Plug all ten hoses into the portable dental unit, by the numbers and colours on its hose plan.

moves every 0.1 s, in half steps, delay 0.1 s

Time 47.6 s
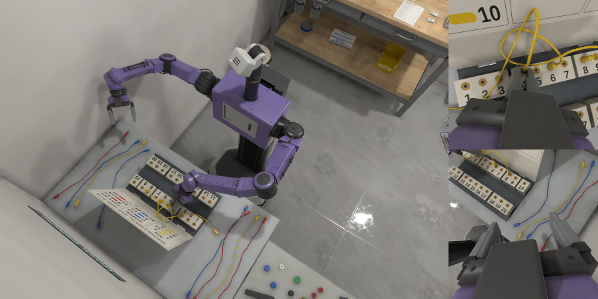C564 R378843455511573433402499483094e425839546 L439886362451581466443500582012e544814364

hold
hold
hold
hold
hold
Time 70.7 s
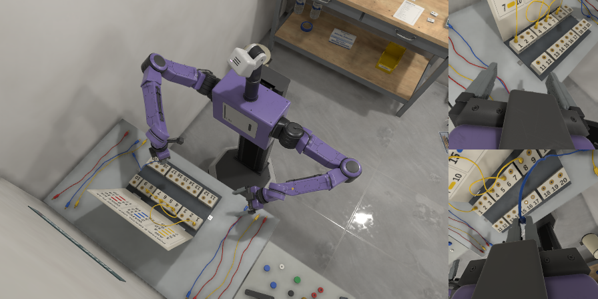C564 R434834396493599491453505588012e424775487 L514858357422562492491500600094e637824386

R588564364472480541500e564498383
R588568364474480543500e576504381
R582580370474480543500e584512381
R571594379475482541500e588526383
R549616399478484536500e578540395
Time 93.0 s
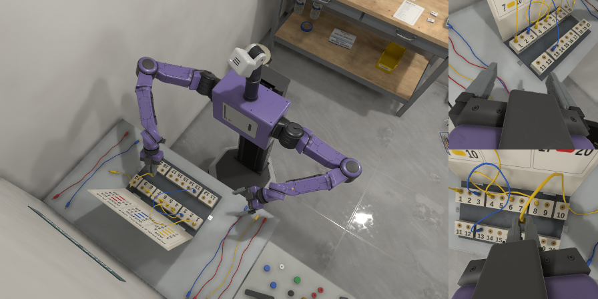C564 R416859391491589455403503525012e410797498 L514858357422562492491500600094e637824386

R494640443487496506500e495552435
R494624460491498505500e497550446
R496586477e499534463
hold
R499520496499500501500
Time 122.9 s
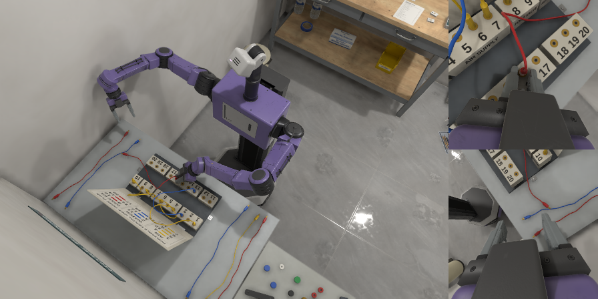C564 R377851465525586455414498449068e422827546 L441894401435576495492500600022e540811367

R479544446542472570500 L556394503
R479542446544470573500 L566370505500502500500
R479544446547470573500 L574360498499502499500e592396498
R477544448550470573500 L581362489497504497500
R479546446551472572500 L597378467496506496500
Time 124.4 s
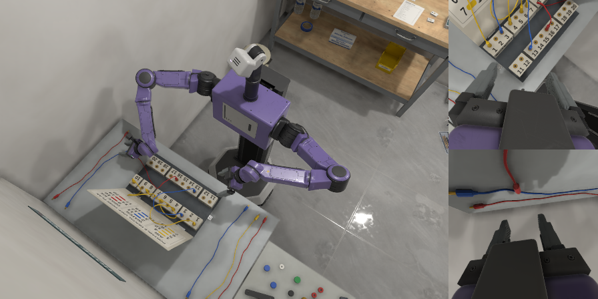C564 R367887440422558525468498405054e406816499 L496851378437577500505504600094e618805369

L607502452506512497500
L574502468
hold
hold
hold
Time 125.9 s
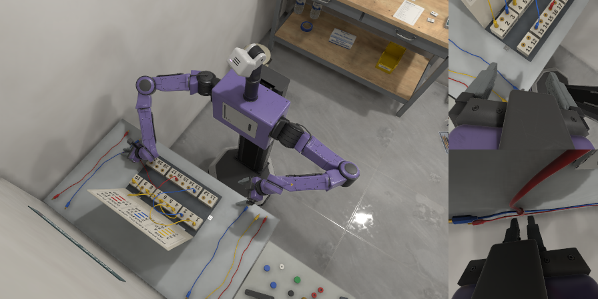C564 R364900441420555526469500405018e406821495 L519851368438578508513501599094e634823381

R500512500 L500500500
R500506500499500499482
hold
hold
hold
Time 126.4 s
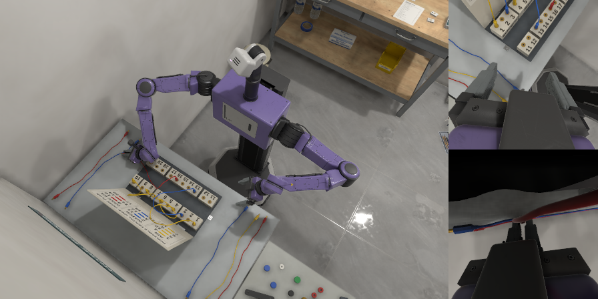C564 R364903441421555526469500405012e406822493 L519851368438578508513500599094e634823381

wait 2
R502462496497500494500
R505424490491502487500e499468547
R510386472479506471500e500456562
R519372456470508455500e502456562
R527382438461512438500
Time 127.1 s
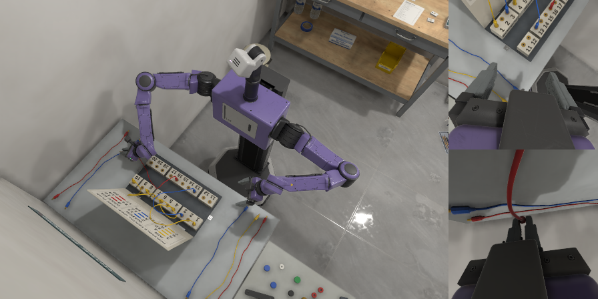C564 R365893439426563524467497406012e406818499 L519851367438578508513500599094e633824381

R531400424457514428500
R537420413454516423500
R543430405455516420500
R551434398453516418500
R558438394455514417500e501496456
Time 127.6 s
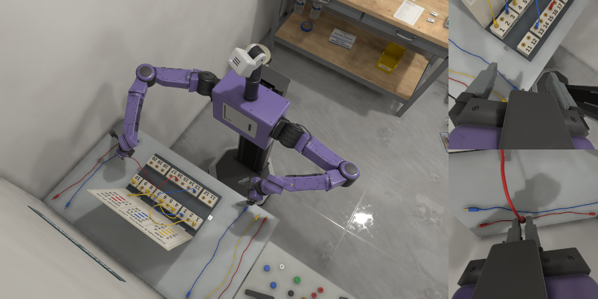C564 R371875424466594507454490412012e406811503 L519851367438578508513500599094e634823381

R567440389455514417500e501504450
R574448385455512417500e500512441
R580470382458512417500e503524438
R581504387462510422500e503542435
R571556409471508438500
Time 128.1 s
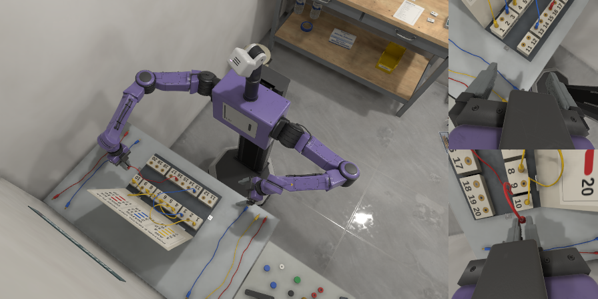C564 R384865403520596479442494419012e407811493 L519851368438578508513501599094e634823381

R557600435480506456500
R542622460489504475500
R532616476495504486500
R522584488
R512550495
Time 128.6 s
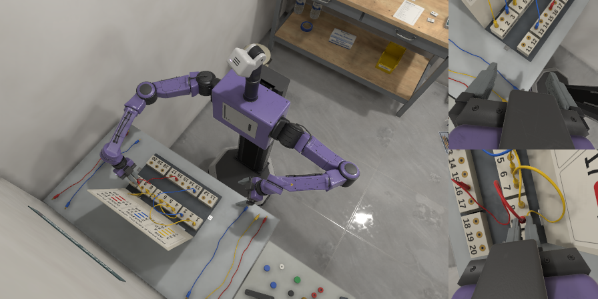C564 R394882391542584467439500421012e407821484 L519851367438578508513501599094e634823381

R504522499501500501500
hold
hold
hold
hold
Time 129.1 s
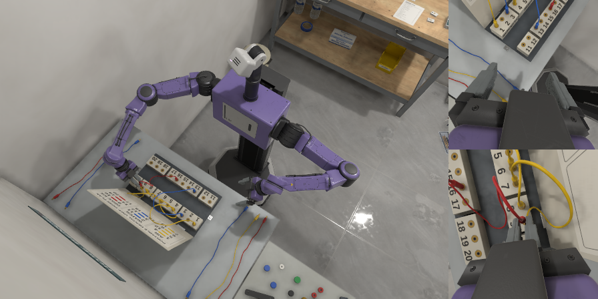C564 R395886391542585467438500421012e408824483 L519851367438578508513500599094e634823381

hold
R500514500
R500526500
R500534500
R500532500
R499528499
R500524500
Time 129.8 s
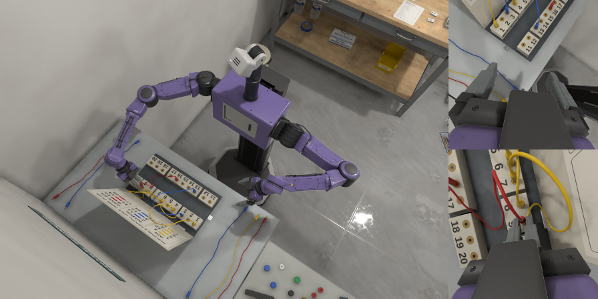C564 R395890391542585467438500421012e408825482 L519851367438578508513500599094e634823381

R500518500
hold
hold
R500518500503500500500
hold
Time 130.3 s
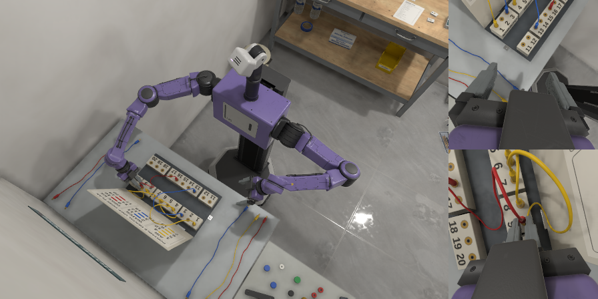C564 R395891391542584466438499421012e408826482 L519851368438578508513501599094e634823381

hold
R499506501
R497496503
hold
R497498503
R499508501
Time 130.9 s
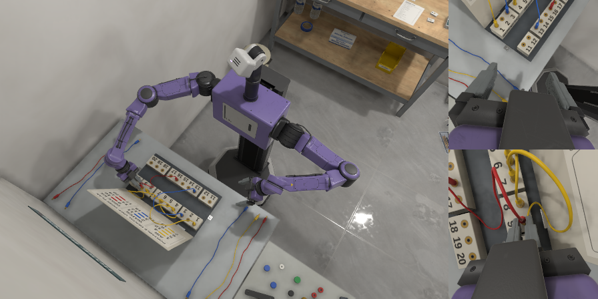C564 R395891391542585467438500421012e408826482 L519851367438578508513500599094e634823381

R500516503
R500518500
hold
hold
hold
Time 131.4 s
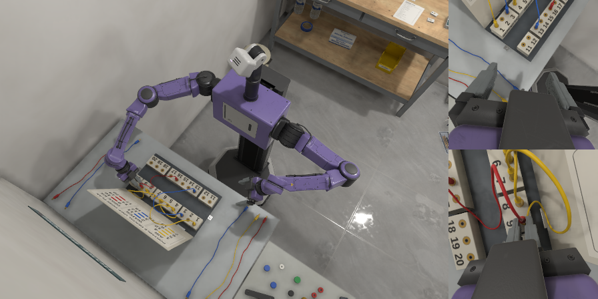C564 R395892391542584466438499421012e408826482 L519851368438578508513501599094e634823381

hold
R503520503503500500500e501514499
R504532504504500502500
R504542507506498503500
R505546509507498505500
R505544509508498503500
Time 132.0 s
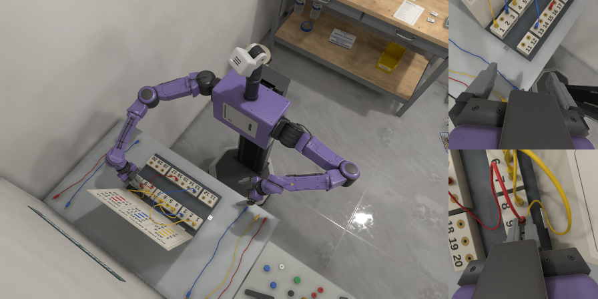C564 R395893391541585466438499422012e408827482 L519851368438578508513501599094e634823381

hold
hold
R505536509
R503522506506498500500
R503508503503498497500
R501502501
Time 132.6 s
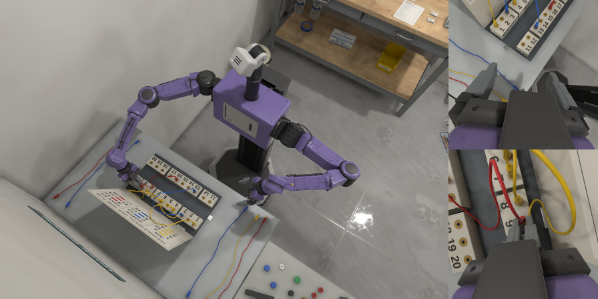C564 R395894391540585466438498422012e408828482 L519851368438578508513501599094e634823381

R501498501502498496500
hold
hold
hold
hold
R501496501499500499510 L510516496509488486460
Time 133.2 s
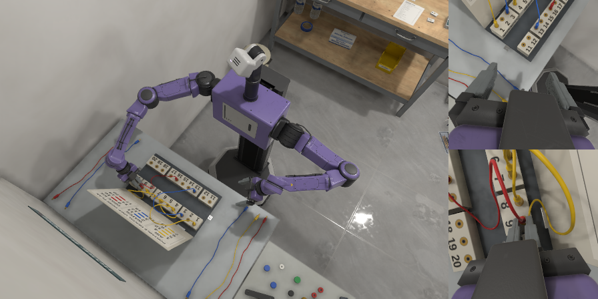C564 R395894391542585467438500421012e408827482 L519851367438578508513500599094e634823381

R500492503 L522534491518474473500
R489464512 L532552485528458456500
R476432519 L535562482533450444500
R466396525 L535564479536446435500
R462368529e494450527 L532562482536448430500
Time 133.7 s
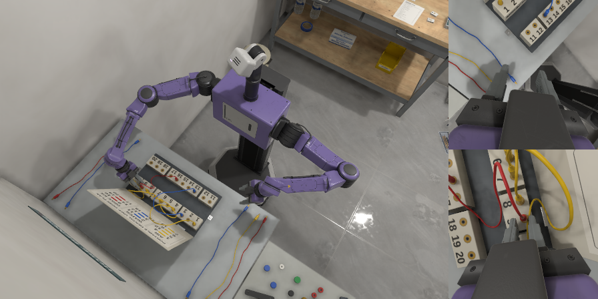C564 R394890392542584467438500421022e408826483 L523857366452587508495488599054e631819378

R466352531e496446525 L529556485535452425500
R470346532503502500500e500446527 L523550490537456421500
R475350547504506502500e498448540 L516540494538464420500
R477360567508512503532 L509534498540470419500
R478382598511518506500 L503532500541476417500e325444455
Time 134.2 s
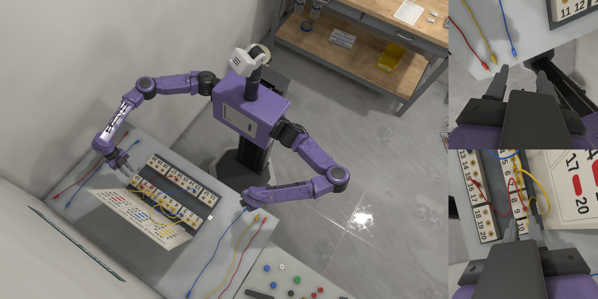C564 R387864398541585467437500422022e407816489 L528868363495597523455477586054e612802367

R481410625512522505500 L498538504541480417500
R481444646510522505500 L497558506538482417500
R481472655504520502540 L495578507534484421500
R481494655499516499500 L496594504525488432500
R480508648493514495500 L497594503517490447500e370574493
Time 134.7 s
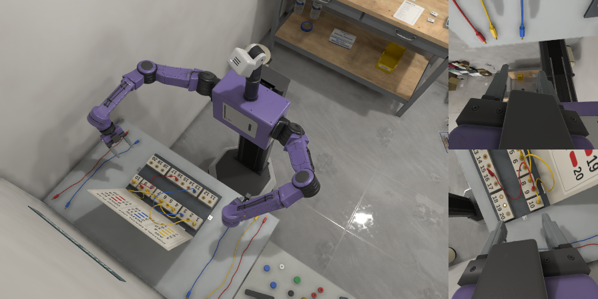C564 R383847418534588467428502430068e407810510 L529876363536580548434486574054e577796360

R482516632492510494500 L499570501509494468500
R484518611490506495500 L501542501
R490514576493504495500
L500506500499500499500
R499504517 L500502500
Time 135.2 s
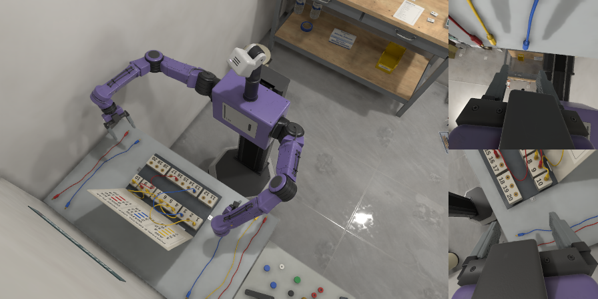C564 R379848444533585460423500437094e413818532 L528890363554561557428499569054e560806359

hold
hold
hold
hold
hold
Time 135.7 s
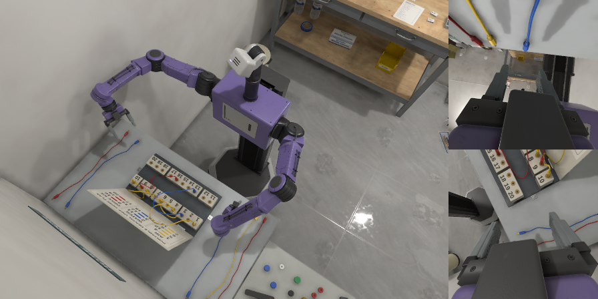C564 R379849447534585459422500437094e413818533 L528890363555561557428500569054e560806359

L508518506500498500468
L514536512500494500500
L520552517501494499500
L518558516501494499500
L512556511500496500500
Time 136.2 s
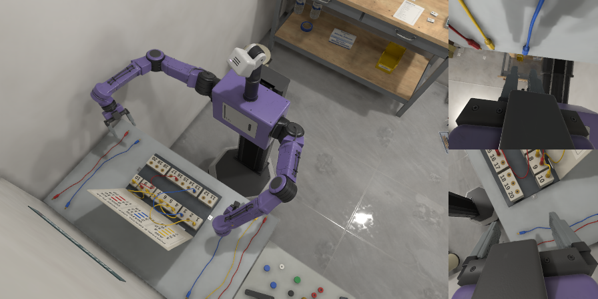C564 R379849447534585459422500437094e413818533 L530894365554561558427500568022e561808359

L505552506e497538494
L501538501
L500526500
hold
L500506500500500500478
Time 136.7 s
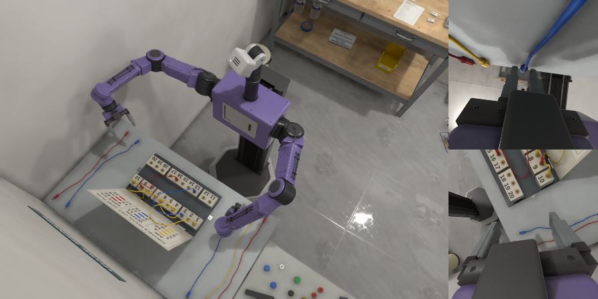C564 R379849447534585459422500437094e413819533 L531903366553561559425500567022e560814358

hold
hold
hold
hold
hold
L501462501497500506500
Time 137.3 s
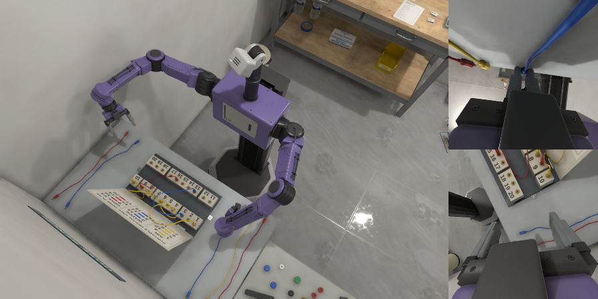C564 R379849447534585459422500437094e413819533 L531904366553561559425500567012e560815358

L501420504494500511500
L501374510490500519500e576400507
L502350517489500526500e600392515
L503338524487502536500e622396525
L504334529485504540500e633404537
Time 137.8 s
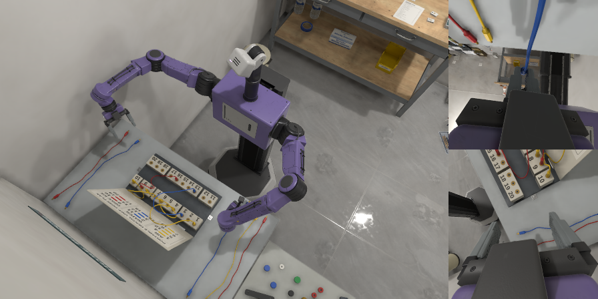C564 R379849447534585459422500437094e413819533 L531886367546569556426496567012e569802358

L504334531484506544500e641420546
L504334537482506549500e640438554
L502334538479506551500e639458558
L502334541479506554500e633476561
L499334541474504555500e624494560
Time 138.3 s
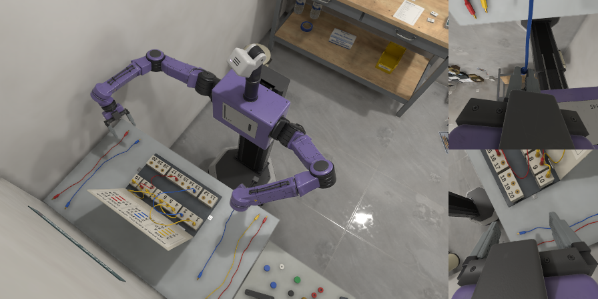C564 R379849447534585459422500437094e413819533 L531854373522587544432482571012e596787367

L494336538470502556500e609520547
L479356527463490558500e588542529
L460388515459476556500e563554510
L434456489458458546500e530540497
L410522468461448535500e495520486
